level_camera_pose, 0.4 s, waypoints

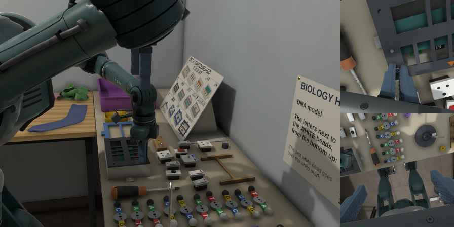R -58 174 681, 0 100 0, 24 0 -97, 110. L -67 499 921, 0 100 0, 24 0 97, 8. Base. Camera 562, 1 35 94, 100 -4 0
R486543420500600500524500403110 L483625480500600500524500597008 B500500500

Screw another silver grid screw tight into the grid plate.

R485543420 L483625480499600500561501579000
